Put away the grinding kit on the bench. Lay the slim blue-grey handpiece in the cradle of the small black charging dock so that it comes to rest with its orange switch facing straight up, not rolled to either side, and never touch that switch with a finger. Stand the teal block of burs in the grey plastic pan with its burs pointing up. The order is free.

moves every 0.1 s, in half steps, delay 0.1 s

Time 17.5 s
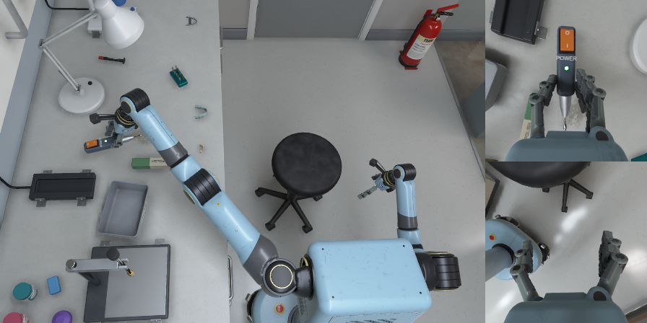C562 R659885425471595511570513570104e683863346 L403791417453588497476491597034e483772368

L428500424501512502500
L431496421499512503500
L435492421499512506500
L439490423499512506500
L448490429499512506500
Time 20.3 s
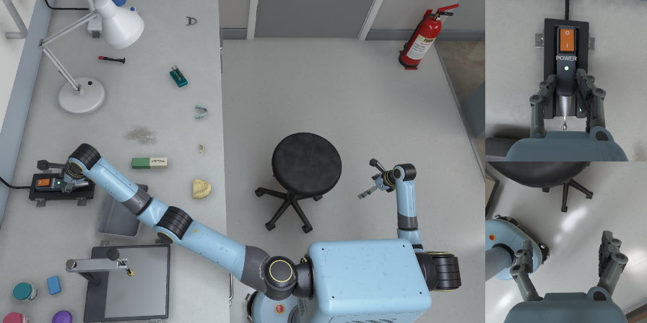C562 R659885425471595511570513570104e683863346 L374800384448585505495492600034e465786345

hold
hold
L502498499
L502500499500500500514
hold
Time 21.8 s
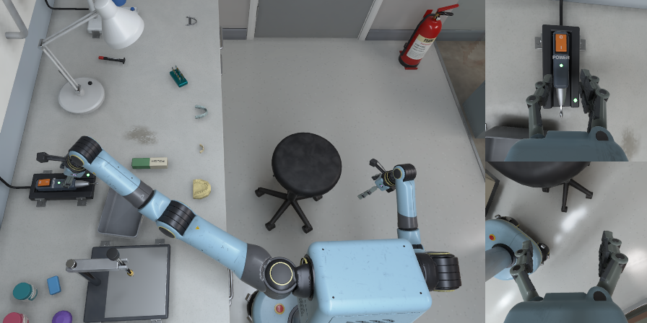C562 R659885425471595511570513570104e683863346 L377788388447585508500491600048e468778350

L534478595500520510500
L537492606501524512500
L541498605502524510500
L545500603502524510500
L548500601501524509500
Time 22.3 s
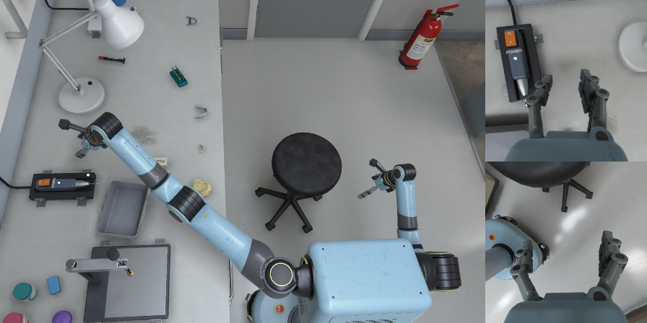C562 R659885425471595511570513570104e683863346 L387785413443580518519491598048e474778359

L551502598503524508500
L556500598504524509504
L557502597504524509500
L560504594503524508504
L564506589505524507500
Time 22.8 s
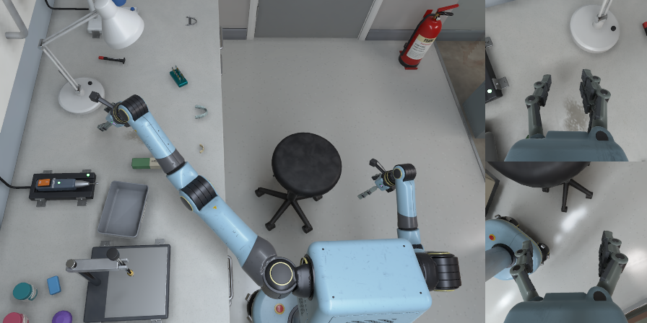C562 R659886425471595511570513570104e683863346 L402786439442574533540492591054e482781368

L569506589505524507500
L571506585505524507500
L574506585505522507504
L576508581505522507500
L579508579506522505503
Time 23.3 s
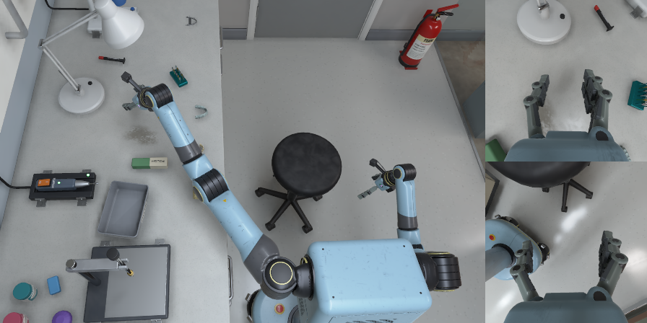C562 R659885425471595511570513570104e683863346 L421788463446570547559492580059e491783376

L581508575505522504500
L585508573505522504500
L587508569505522504500
L586510564505522504500
L580510556505520504500
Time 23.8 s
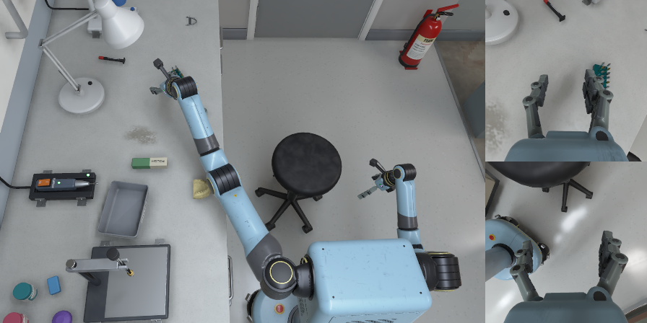C562 R659886425471595511570513570104e683863346 L446790484454565561576492565062e504787384

L572508548507518503500
L561506538506514501500
L549504529504512502500
L529502517
hold
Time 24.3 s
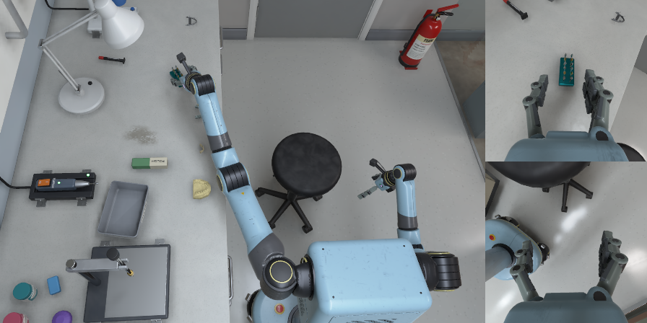C562 R659886425471595511570513570104e683863346 L460792494460561568583492555062e509790387

hold
hold
hold
hold
L495520506499500498496
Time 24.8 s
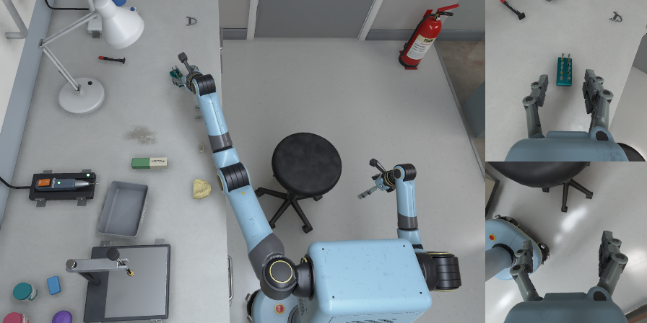C562 R659886425471595511570513570104e683863346 L461792494461561569583492555062e510790387

L489542512498500497500
L487548514
L491542511
L494532509
L495524506
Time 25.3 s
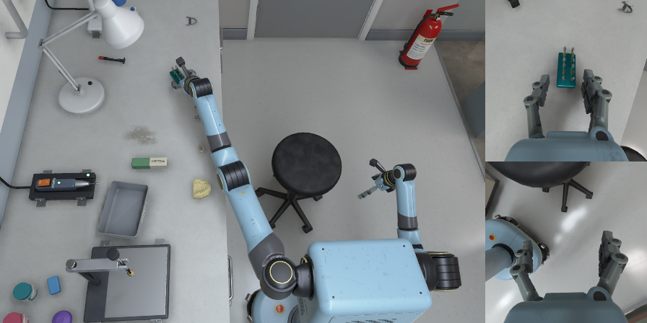C562 R659886425471595511570513570104e683863346 L458803497462563568583491555058e509787387

L497512502
hold
hold
L502500499500500500468
hold
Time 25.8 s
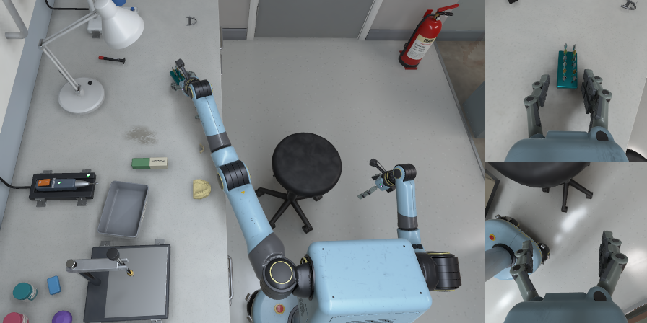C562 R659885425471595511570513570104e683863346 L458805498462562568583491555056e509787387

hold
hold
hold
hold
hold
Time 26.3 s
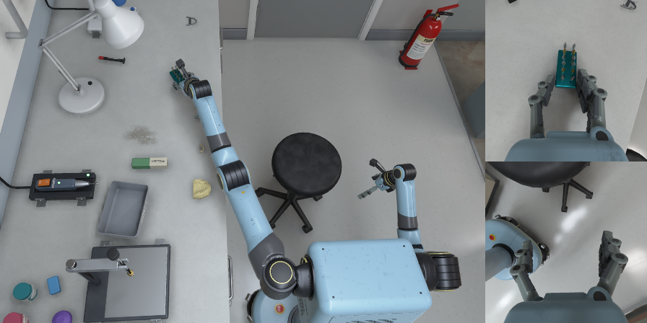C562 R659886425471595511570513570104e683863346 L458805498462562568583491555039e509787387

hold
L501478497
L502458492498498501500
L500438478498494501500
L494432467497488499500
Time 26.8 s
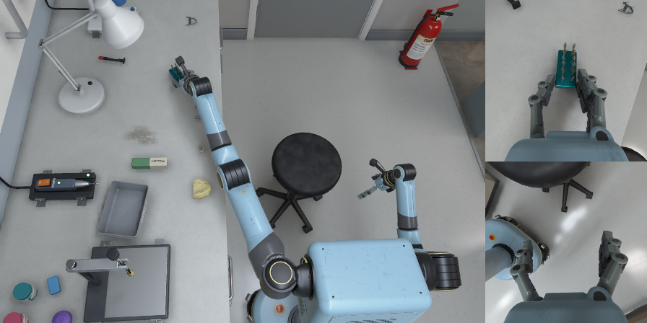C562 R660885425471595511570513570104e683863346 L458798496460563567582492557039e510785387

L483448454496478501500
L474466445494470502500
L469482441494466502500
L471484440494464502500
L475484439497462502500
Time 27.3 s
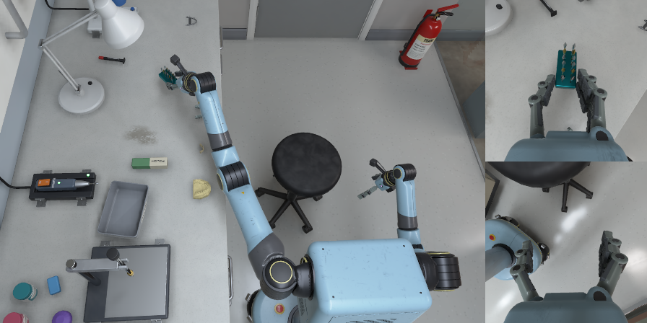C562 R659886425471595511570513570104e683863346 L452789484446565554567495574039e509788387

L478484440499462503500
L481484440501464502500
L483484441501466502500
L488486445501468502500
L491486452504472502500
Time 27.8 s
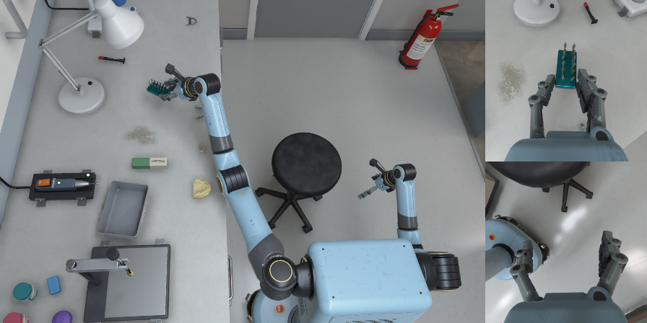C562 R659885425471595511570513570104e683863346 L447785468431564534541495591039e509793386

L494488460504476502500
L496492466503480501500
L498494480501488502500
hold
hold
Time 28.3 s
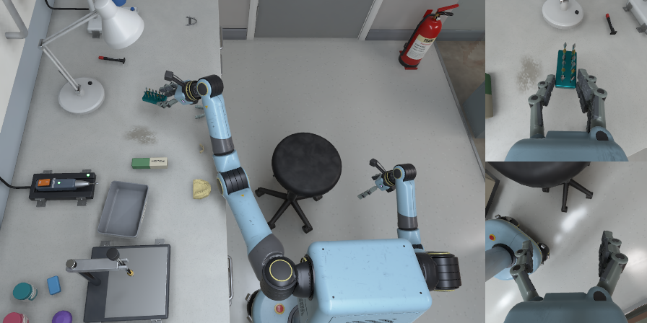C562 R659885425471595511570513570104e683863346 L446783460426562524525493597039e509796386

hold
L502500499
R499496498
R500494500
R500490500e501490497 Le501494497
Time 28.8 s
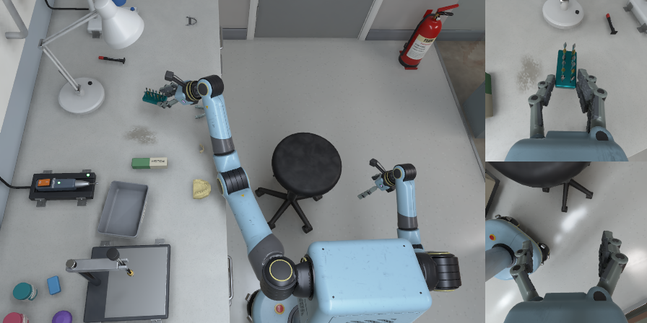C562 R659885424471595511570513570104e683863346 L446784460426562524525493597039e510796386

R502486499e499484496
R502484499e499482496 L499498498e500490493
R500484500e498482497 Le500492493
R500478500e498480497 L500500500e500490493
R499474498e498476497 Le500490493
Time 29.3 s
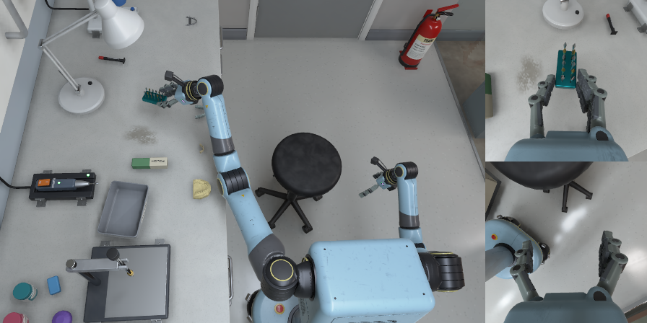C562 R659881425471595511570513570104e683859345 L446783460426562524525493597039e510794385

R499472498e498474497 Le502488492
R500470500e498470497 L501500497e500486490
R502468499e498466497 Le500486490
R500466500e498464497 Le502482489
R499464498e498462497 Le499480488
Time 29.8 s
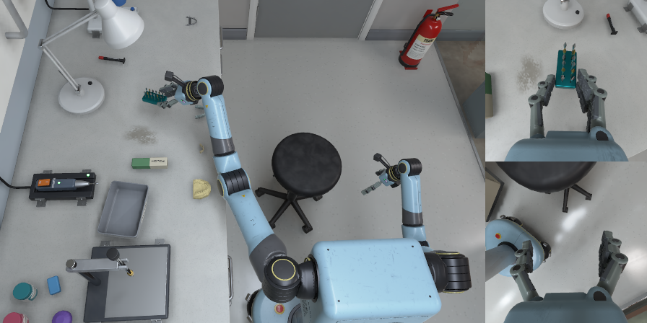C562 R660873425471595511570513570104e682851345 L446784460425562524525493597039e510791382

R500460500e498460497 Le501478487
R500458500502500499500e498458497 Le501476487
R500458500e498456497 Le503474486
R502458499e499454496 Le503474486
R502454499e501454497 Le503472486
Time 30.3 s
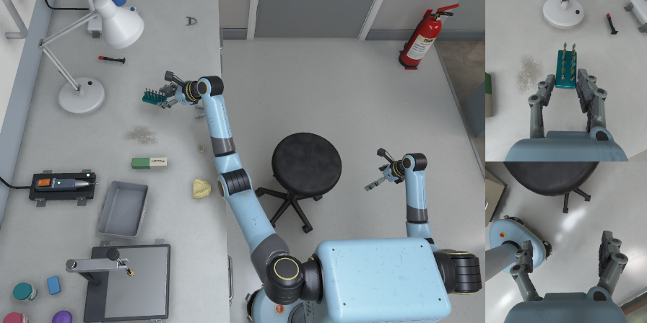C562 R659862425471595512570513570104e681840345 L446784460426562524525493597039e510785379

R501454497e499454498 Le502474489
R499454498e499454498 Le502472489
R500454500e500454500 Le502472489
R500452500e500454500 Le502470489
R499452498e500454500 Le502470489
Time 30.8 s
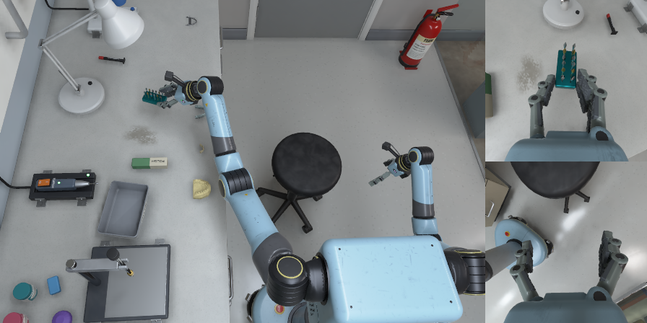C562 R660850425471595512570513570104e681827344 L446784460426562524525493597039e511777376

R499452498e500454500 Le503468491
R500454500e500454500 Le503468491
R500454500e500454500 L501498497e503468491
R501456497e500454500 Le502468492
R501456497e499456498 Le504466492
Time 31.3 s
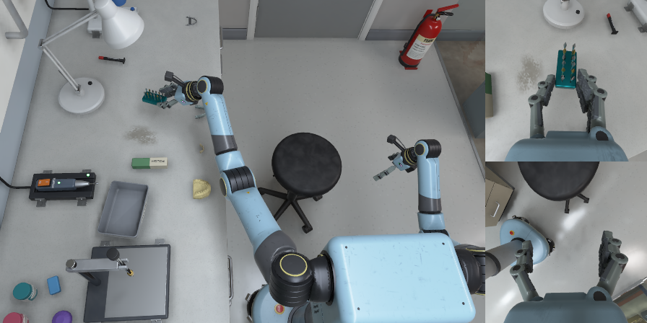C562 R659837425471595512570513570104e680815344 L446784460426562524525493597039e512769373

R500458500e500456500 Le504464492
R500458500e500456500 Le503462493
R500460500e499456498 Le502462496
R500462500e499456498 Le504460495
R500466500e499456496 Le503458498
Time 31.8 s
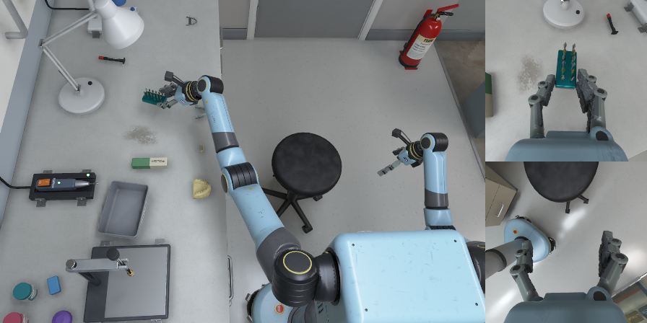C562 R659825425471595512570513570104e680800344 L446784460426562524525493597039e513757371

R501468497e501460497 L502496499e503460498
R501468497e502468499 Le503466498
R502472499e501472502 Le502470499
R500474500e501476502 Le500472500
R500478500e501478502 L500496500e501472502
